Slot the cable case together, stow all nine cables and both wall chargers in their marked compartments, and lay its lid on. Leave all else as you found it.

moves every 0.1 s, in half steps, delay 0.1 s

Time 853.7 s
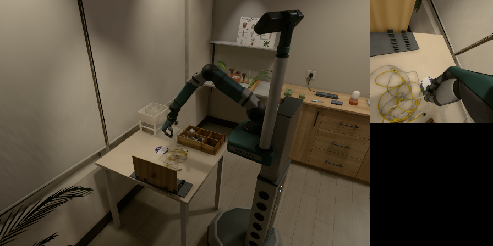C530 R477734624537593509407536510000t515544624i524548625m505551626e537610594

R508408507497486485500
R508408507496486486500
R505408507496486486500
R507408508496486486500
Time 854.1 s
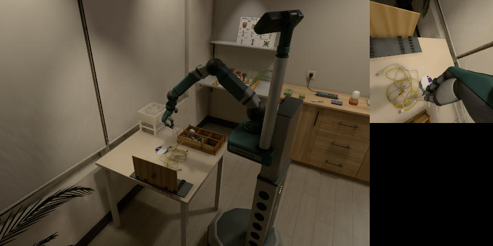C530 R479715625544589512410545500000t515544624i524548625m505551626e543601591

R508408507496486486500
R508408507495486488500
R508408507495486488500
R508414507495488488500
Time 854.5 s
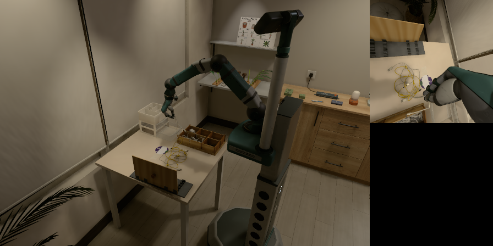C530 R481694626551585515416553489000t515544624i524548625m505551626e549594589

R504444505496492491500
hold
hold
hold
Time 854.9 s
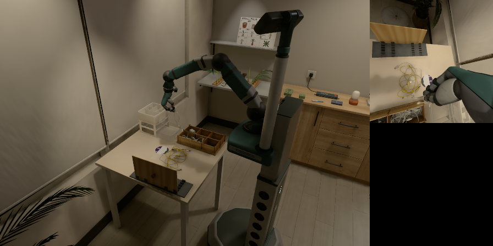C530 R482687627554583516418556485000t515544624i524549625m505551626e549594589

hold
hold
hold
hold
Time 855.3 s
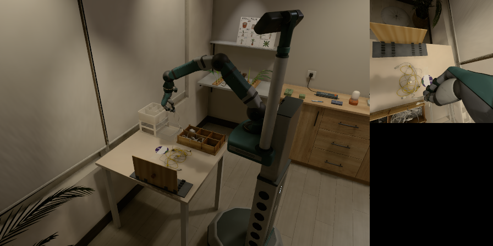C530 R482687627554583516418556485000t515544624i524549625m505551626e549594589

hold
hold
hold
hold
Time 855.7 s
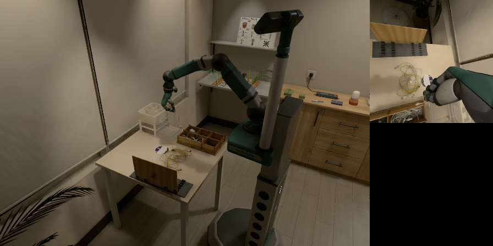C530 R482687627554583515418556485000t515544624i524549625m505551626e549594589

hold
hold
hold
hold
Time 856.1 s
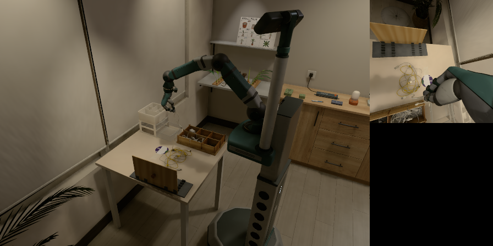C530 R482687627554583516418556485000t515544624i524549625m505551626e549594589

hold
R509468505501470498500
R517436510504438498500
R523416511504424498500
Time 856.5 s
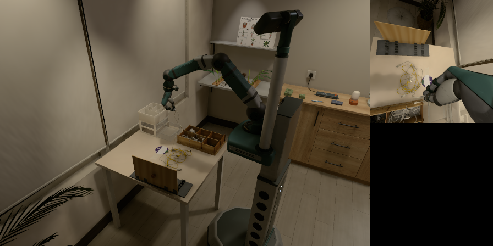C530 R483680629550582527424557469000t515544624i524549625m505550626e552591588

R525418512503424495500
R524420514503424495500
R523420516503426495500
R524418514502428497500
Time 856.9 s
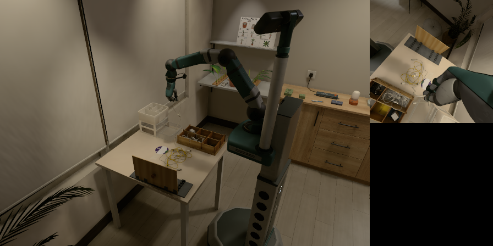C530 R487664632530580552452560436000t515544624i524549625m505550626e559585585

R526420515502428497500
R525422517502430497500
R526424520500434496500
R527428521500440496500
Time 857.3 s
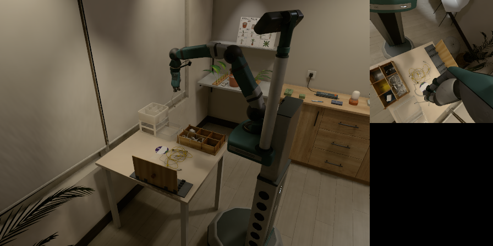C530 R491647636503579562489562422000t515544624i524549625m505550626e566581582

R530434520502444497500
R530436520501450498500
R529440522501456498500
R529444522501460498500
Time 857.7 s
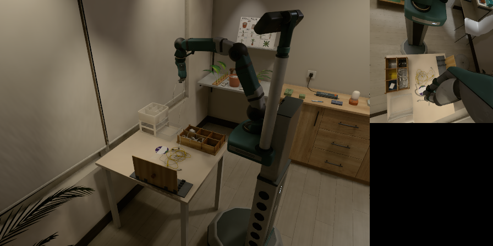C530 R497634640482578560519562424000t515544624i524549625m505550626e572578581

R531446523501464498500
R532448521501466498500
R531450523501468498500
R531450523501468498500
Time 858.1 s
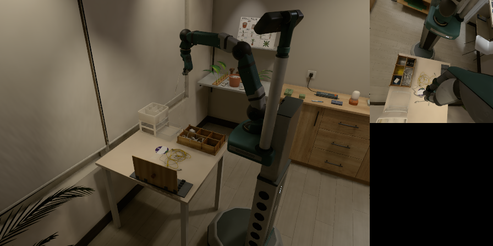C530 R502624643469578555536563431000t515544624i524549625m505550626e575577581

R529452522501470498500
R518470513500482500500
R506490506
R499500502500500500500
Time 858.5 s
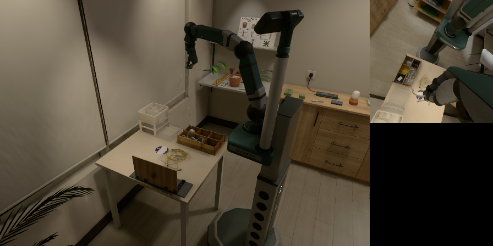C530 R506617647461578549547563438000t515544624i524549625m505550626e577576581

hold
hold
hold
hold
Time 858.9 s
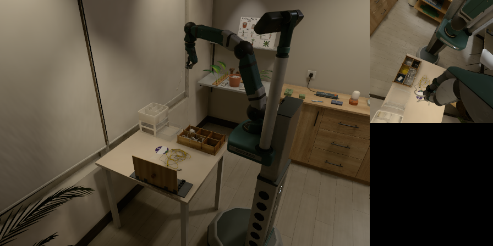C530 R506617647461578549547563438000t515544624i524549625m505550626e577576581

hold
hold
hold
hold
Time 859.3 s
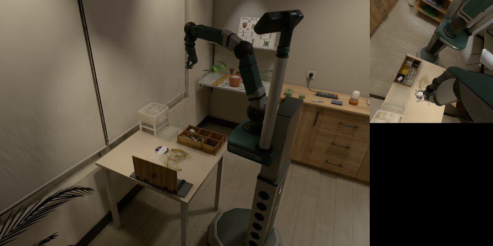C530 R506617647461578549547563438000t515544624i524549625m505550626e577576581

hold
hold
hold
hold
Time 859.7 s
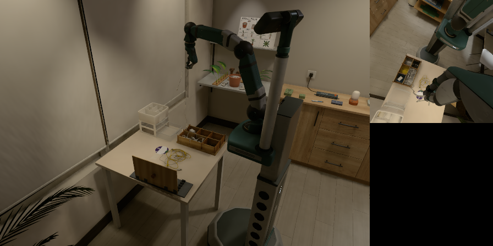C530 R506617647461578549547563438000t515544624i524549625m505550626e577576581

hold
hold
hold
hold
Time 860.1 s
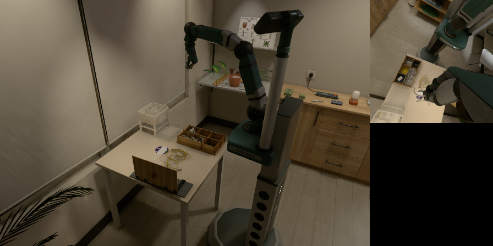C530 R506617647461578549547563438000t515544624i524549625m505550626e577576581

hold
hold
hold
hold
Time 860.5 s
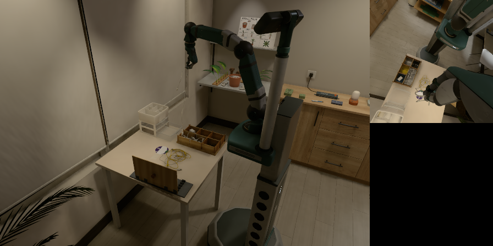C530 R506617647461578549547563438000t515544624i524549625m505550626e577576581

hold
hold
hold
hold
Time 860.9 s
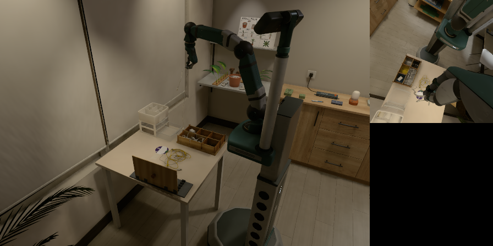C530 R506617647461578549547563438000t515544624i524549625m505550626e577576581

hold
hold
hold
hold
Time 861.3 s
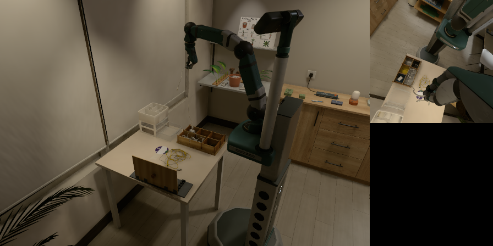C530 R506617647461578549547563438000t515544624i524549625m505550626e577576581

hold
hold
hold
hold
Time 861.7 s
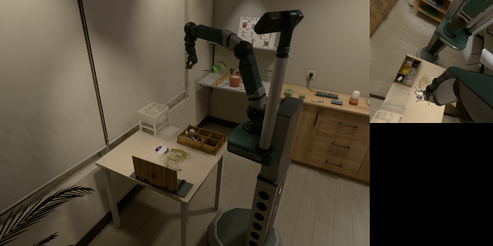C530 R506617647461578549547563438000t515544624i524549625m505550626e577576581

hold
hold
hold
hold
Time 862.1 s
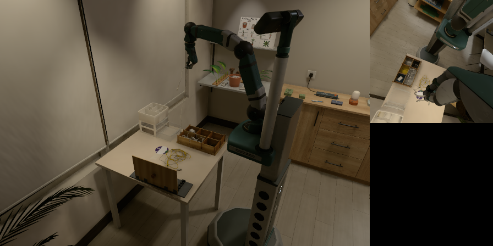C530 R506617647461578549547563438000t515544624i524549625m505550626e577576581

hold
hold
hold
hold
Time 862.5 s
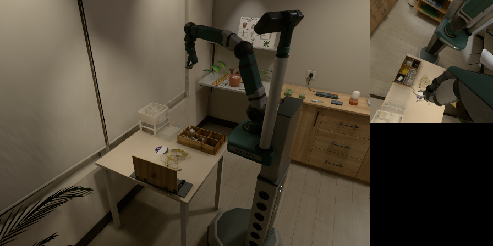C530 R506617647461578549547563438000t515544624i524549625m505550626e577576581

hold
hold
hold
hold
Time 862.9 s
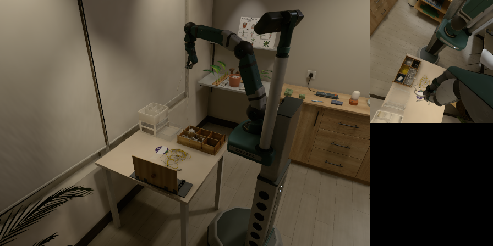C530 R506617647461578549547563438000t515544624i524549625m505550626e577576581

hold
hold
hold
hold
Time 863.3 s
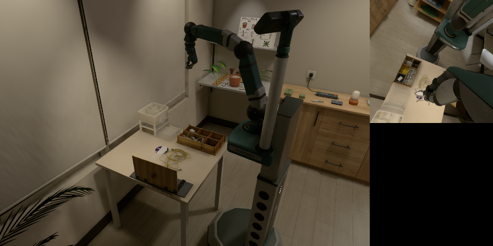C530 R506617647461578549547563438000t515544624i524549625m505550626e577576581

hold
hold
hold
hold
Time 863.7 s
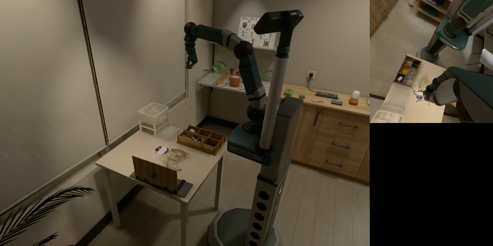C530 R506617647461578549547563438000t515544624i524549625m505550626e577576581

hold
hold
hold
hold
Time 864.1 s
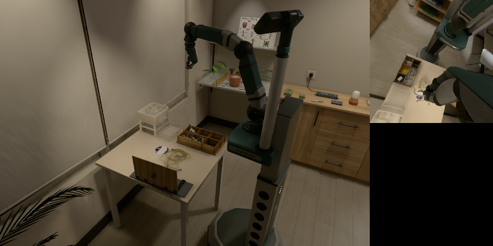C530 R506617647461578549547563438000t515544624i524549625m505550626e577576581

hold
hold
hold
hold
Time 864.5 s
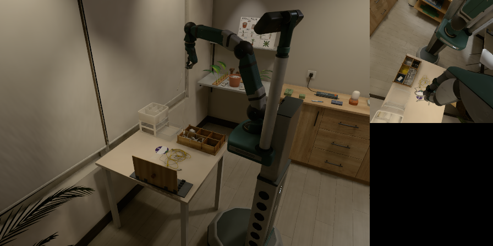C530 R506617647461578549547563438000t515544624i524549625m505550626e577576581

hold
hold
hold
hold
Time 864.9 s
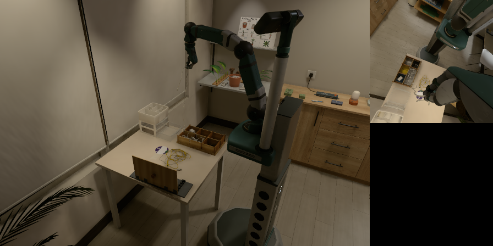C530 R506617647461578549547563438000t515544624i524549625m505550626e577576581

hold
hold
hold
hold
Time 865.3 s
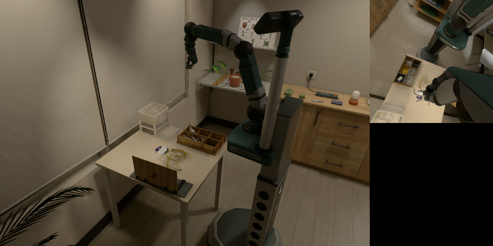C530 R506617647461578549547563438000t515544624i524549625m505550626e577576581

hold
hold
hold
hold
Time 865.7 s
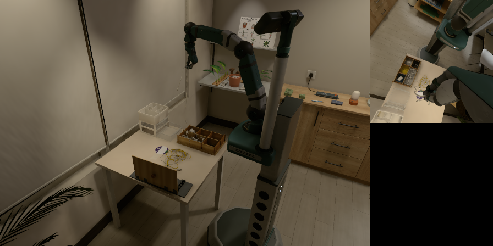C530 R506617647461578549547563438000t515544624i524549625m505550626e577576581

R503500499
R513506501500502500500
R526510503500504500500
R532514505500506500500
